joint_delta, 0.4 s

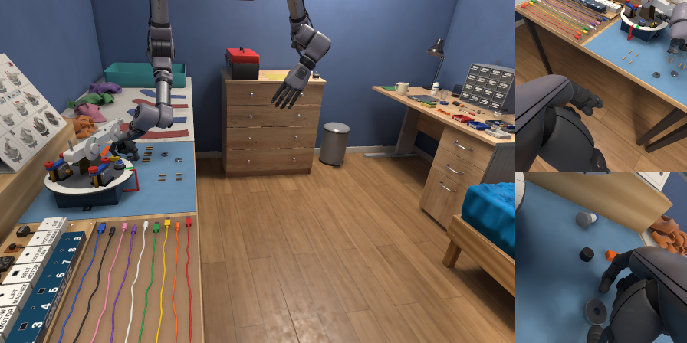R joints -17 2 68 -31 -75 136, 168 -392 8, -1 -1 -100, -52 -86 1, 25, tips 16 19 108, 23 73 110, 5 44 74, -11 40 66, -27 37 60. L joints -35 26 138 51 -86 0, 180 211 268, -53 -26 -81, -77 55 32, 96, tips 15 12 123, 26 -105 124, 5 -106 125, -16 -106 122, -40 -102 103. Torso joints 772. Base. Camera 1364 -141 568, -86 20 -46, 20 98 5

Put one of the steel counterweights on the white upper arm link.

R515498457494524515497t500504501i500497500m500500500r500500500l500500500 L500502500501501501500
